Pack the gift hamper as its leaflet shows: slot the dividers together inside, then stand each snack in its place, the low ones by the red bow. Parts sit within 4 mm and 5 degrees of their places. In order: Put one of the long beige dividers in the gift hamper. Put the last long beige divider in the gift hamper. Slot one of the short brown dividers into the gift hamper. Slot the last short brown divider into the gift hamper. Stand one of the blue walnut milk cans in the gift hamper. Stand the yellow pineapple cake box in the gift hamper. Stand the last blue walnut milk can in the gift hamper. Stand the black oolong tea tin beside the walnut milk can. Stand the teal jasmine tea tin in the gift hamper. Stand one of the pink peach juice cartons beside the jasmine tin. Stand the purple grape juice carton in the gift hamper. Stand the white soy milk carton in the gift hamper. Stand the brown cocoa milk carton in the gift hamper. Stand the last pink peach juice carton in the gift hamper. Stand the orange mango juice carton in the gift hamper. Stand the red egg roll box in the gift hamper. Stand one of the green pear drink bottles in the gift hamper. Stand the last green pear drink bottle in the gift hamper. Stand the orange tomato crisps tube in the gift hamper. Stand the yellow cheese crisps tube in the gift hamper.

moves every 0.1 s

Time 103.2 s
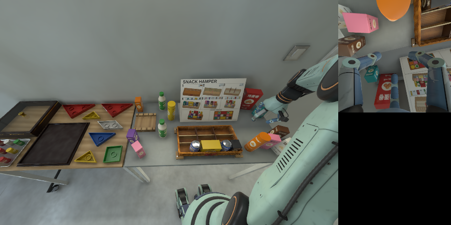C551 R632631349497600505427494568069t500458646i537521646m463521646e582526288

R536513534501524498500
R536513534502524498500
R535512534502524498500
R535512534502523499500
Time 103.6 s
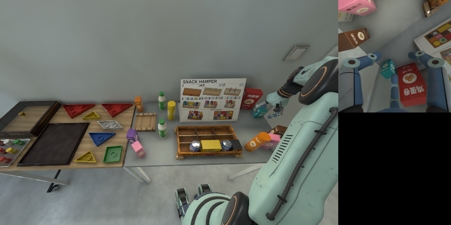C551 R648636364501600506457495590069t500458646i537521646m463521646e593540299

R535513534503523499500
R535513534503524499500
R534512533502523499500
R532512531502521499500
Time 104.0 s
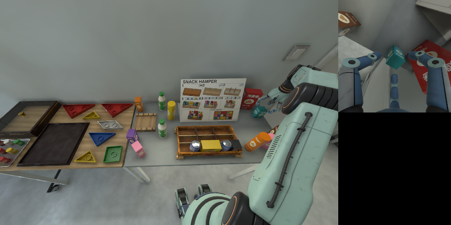C551 R663641379504600507490493599069t500458646i537521646m463521646e605561308

R522515521502514499500
R511516511502507499500
R505510505
R502504502
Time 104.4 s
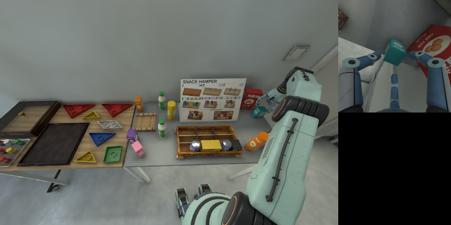C551 R668646383505600509500491600069t500458646i537521646m463521646e610577311

hold
hold
hold
R500510500
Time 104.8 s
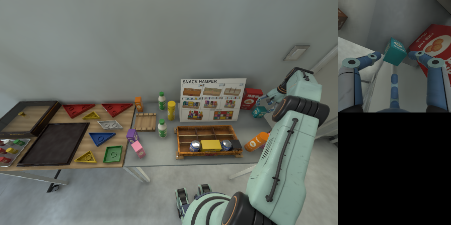C551 R668647384505599509500491600069t500458646i537521646m463521646e610577311

R500520500
R500523500
R500519500
R499512499
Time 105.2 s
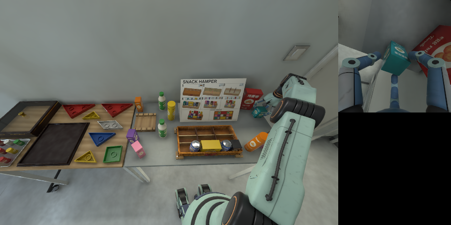C551 R668656383505599509500491600069t500458646i537521646m463521646e610580312

hold
hold
Rt500504500i496498500m504498500
hold
Rt500504500i496498500m504498500
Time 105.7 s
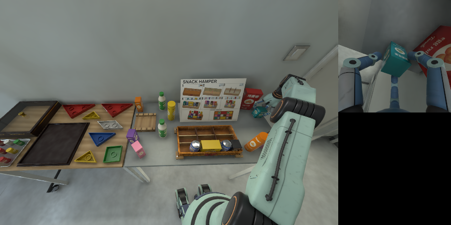C551 R668656383505599509500491600064t500460646i535520646m465520646e610580312

Rt500504500i496498500m504498500
Rt500504500i496498500m504498500
Rt500504500i496498500m504498500
Rt500504500i501500500m500501500
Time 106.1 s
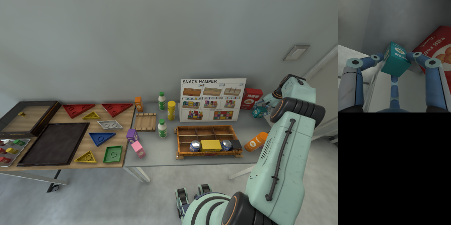C551 R668656383505599509500491600056t500465646i532518646m468518647e610580312

Rt500504501i501501500m499501500
Rt500504501
Rt500504500
Rt500505500
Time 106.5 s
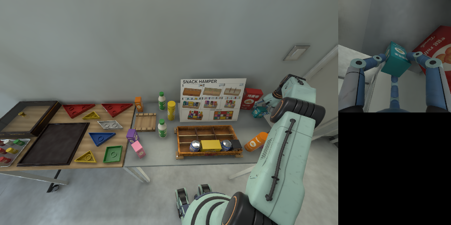C551 R668656383505599509500491600055t500470647i533519647m467519647e610580312

Rt500506500
Rt500505500
Rt500501500i499499500m501499500
Rt500505498i492495498m508495498
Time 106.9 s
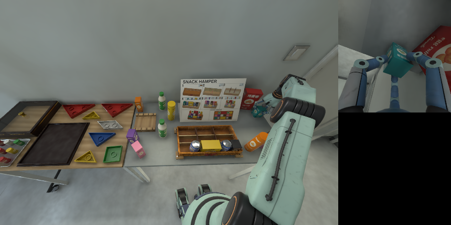C551 R668656383505599509500491600049t500475647i532518646m468518646e610580312

Rt500510496i485491496m515491496
R499498500t500513494i482490494m518490494
R496488499500501500500t500512495
R490478496500503500500
R477476490500508501500
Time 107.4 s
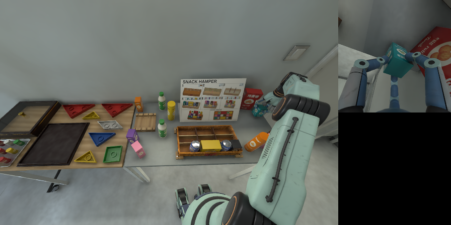C551 R666652382506599509502491600045t500477645i531517646m470516646e608573311

R464480483500511501500
R457482480499512501500
R456482479499514501500
R457483480499514501500
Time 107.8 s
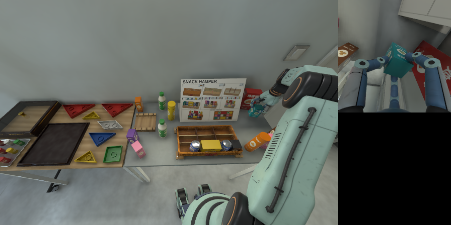C551 R648644374506600508521491597045t500478645i531517646m470516646e595549306

R457483480499513501500
R456484480499513501500
R456487480499513501500
R455490480499514501500t500510496i483492494m517493494
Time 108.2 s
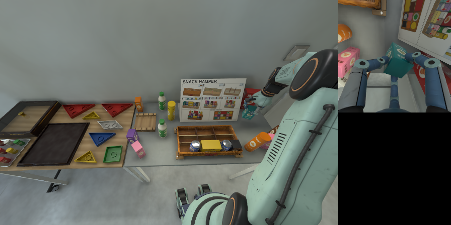C551 R629637365507600506540492591045t500478645i531517646m470516646e582534298

R456493480499514501500
R455494479499514501500
R455494479499514501500
R455494480499513501500
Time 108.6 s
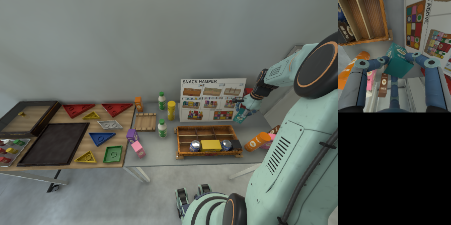C551 R609634355508600504559492580045t500478645i531517646m470517646e571524289

R456494480499513501500
R456494480499514501500
R455494479499514500500
R455494480499513500500
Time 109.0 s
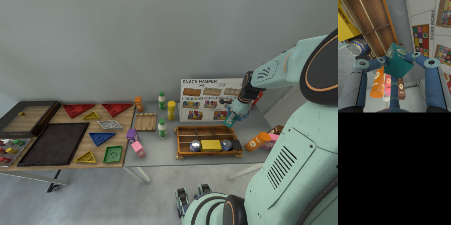C551 R590632346508600502574493567045t500478645i531517646m470517646e561518280

R455494480499513501500
R455494480499514501500
R455494479500514500500t500509496i482493494m518493494
R454494479500514500500
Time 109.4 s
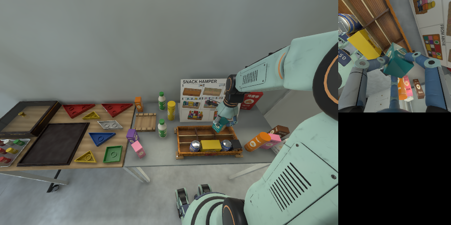C551 R570630336509600500586492550045t500478645i531517646m470517646e555513269

R454494480499514501500
R455494480499513501500
R455495480500513500500
R454496479500514500500
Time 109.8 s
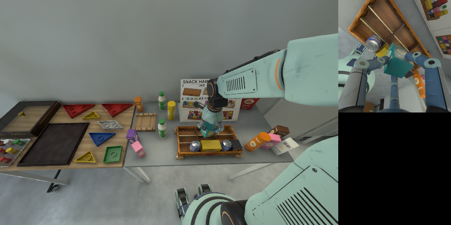C551 R550627326510599498595491531045t500478645i531517646m470517646e552511261

R455498480499514500500
R454499480499514500500
R455503480500513500500
R462515484500511501500
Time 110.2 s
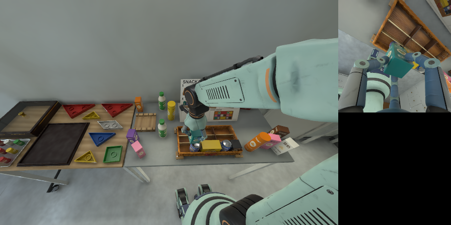C551 R531627317511599496599490511045t500478645i531517646m470517646e551510258

R472526488500508501500
R485527494499504501500
R495522499
R500513500
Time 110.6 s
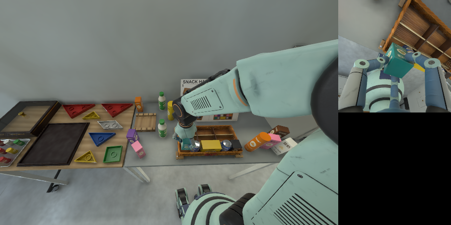C551 R524638314510599494599490503045t500478645i531517646m470517646e547513266

R500505500
hold
Rt500508497i481493494m518494494
hold
hold
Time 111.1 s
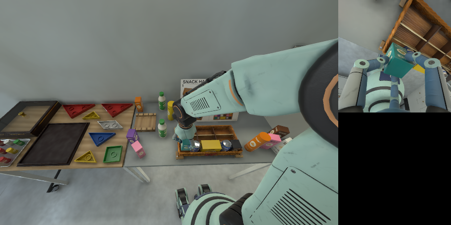C551 R524639314509599494600491503045t500478645i531517646m470517646e546513267

R501501500501500499500
R502503500
R501504501
R501504501500499500500
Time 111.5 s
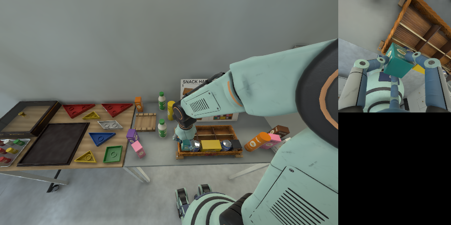C551 R524640314510599495599490503045t500478645i531517646m470517646e546513268

R500506501
R500508500
R500507499
R501506499
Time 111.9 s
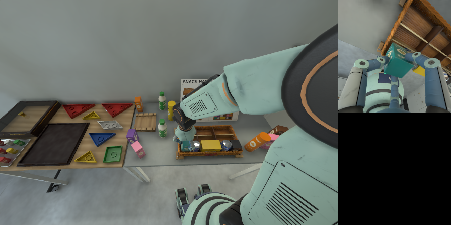C551 R524643314510599495599490504045t500478645i531517646m470517646e545514270

R501508499i480494493
R500511500
R499514500
R500517500
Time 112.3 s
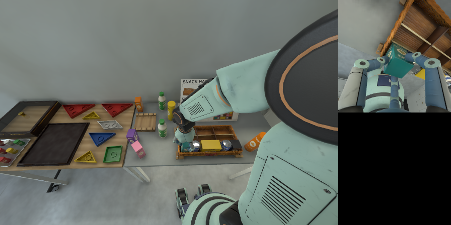C551 R524648314510599495599490504045t500478645i530517646m470517646e543516274

R500516500
R499514500
R499510500501500500500t500507498m519494494
R500505500
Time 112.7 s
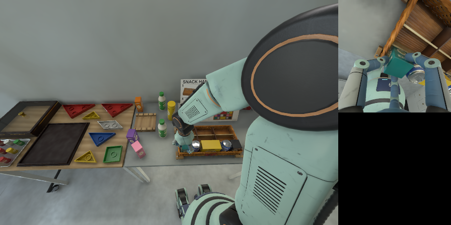C551 R524655314511599496599490504045t500478645i530517646m470517646e540518278

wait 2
R500501500t500505498i485495496m514495496
Rt500502499i495498499m505498499
Rt500499500i501501500m499501500
Rt500497500i503502500m497502500
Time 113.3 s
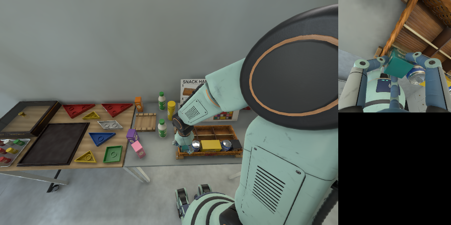C551 R524655314510599496599490504048t500477646i532518646m468518646e540518279

Rt500495500i504502500m496503500
Rt500481500i510506500m490506500
Rt500483500i508505500m493504500
Rt500488500i502502500m498501500
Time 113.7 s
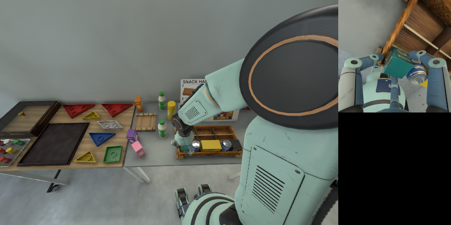C551 R524655314510599496599490504071t500460646i540523646m461522646e540518279

Ri497498500m503499500
hold
hold
hold
hold
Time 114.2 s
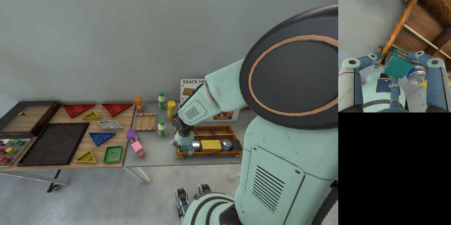C551 R524655314510599496599490504067t500459646i537521646m464521646e540518279

R500488500
R497477500
R485474499500499501500
R471476498500498501500
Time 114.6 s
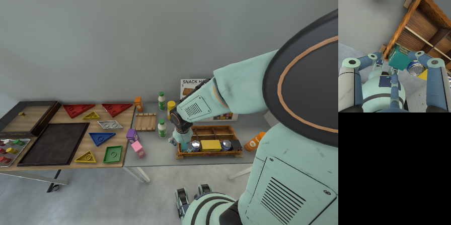C551 R520646314510599497599491505067t500459646i537521646m464521646e542515273

R459481497500497502500
R452487497500497503500
R451491497500497503500
R451492496500497503500
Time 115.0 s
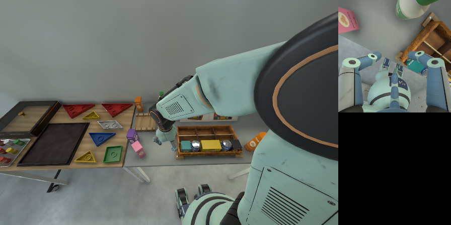C551 R499640312507600498599493510067t500459646i537521646m464521646e538515271

R451492496500497503500
R450491496500497503500
R451492496500497503500
R451494496501497504500
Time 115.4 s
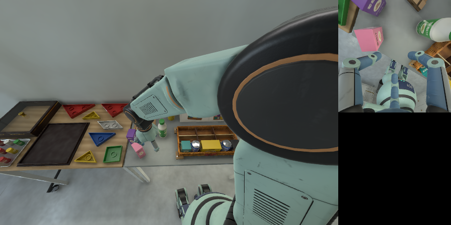C551 R477636310503600499599497514067t500459646i537521646m464521646e530518272

R453496497501497504500
R458499497500498503500
R470505498500498502500
R484510499
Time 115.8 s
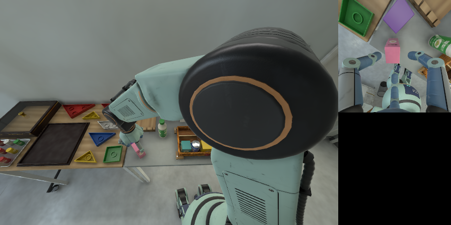C551 R462637309500600499598500518067t500459646i537521646m464521646e522522274

R494508499
R498503500
R500501500
hold
hold
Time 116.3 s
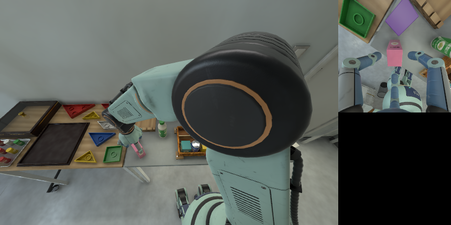C551 R461639309500600499598500518067t500459646i537521646m464521646e520523275

hold
R500509500t500504500i496498500m504497500
R500517499
R500519499t500504500i496498500
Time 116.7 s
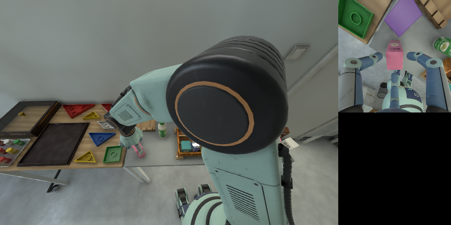C551 R461643309500600499598500518061t500462646i534519647m467519646e518524276

R500517500t500503500i495497499m504497499
R500510500t500499500i499500500m501500500
Rt500504500i494496499m507497499
Rt500500501i501501501m499501501
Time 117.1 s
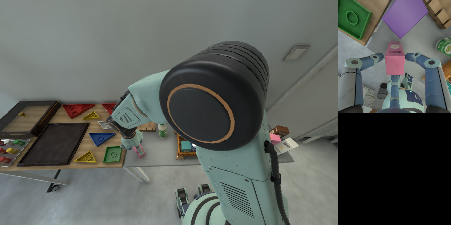C551 R461647309500600499598500518053t500464646i530517646m471517646e516526278

hold
Rt500504500i497498500m503498500
Rt500506500m504497500
Ri495497500
Rt500505500i496498500m504498500
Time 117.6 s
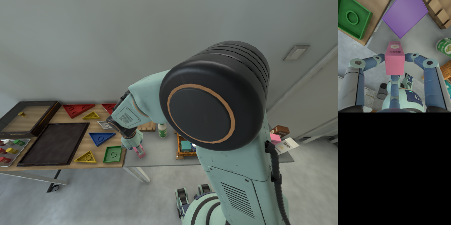C551 R461647309500600499598500518047t500469647i528516647m473516647e516526278

Rt500506500i500501500m501499500
Rt500505498i494497498m506497498
Rt500509496i488492495m512493495
Rt500512494i482488492m517490492
R501498500t500512495i483489493m516491493
R506489502500498500500m515492494
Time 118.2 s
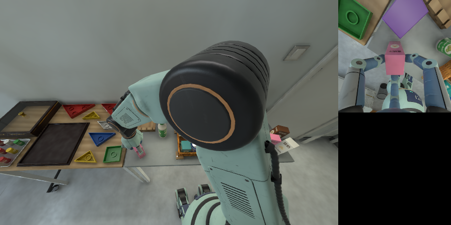C551 R461647309500600499598500518041t500471646i526515646m476514645e516526277

R514479504500494501500t500512496
R529476508500489501500
R543477512500484500500
R549478514500482500500
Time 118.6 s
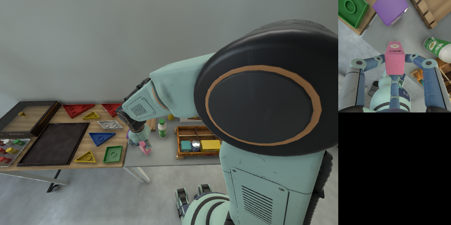C551 R473638312499600499594502533041t500471646i525515646m476514645e527520274

R550478515500481500500
R549479514501481500500
R550479514501481500500
R549479514500481500500
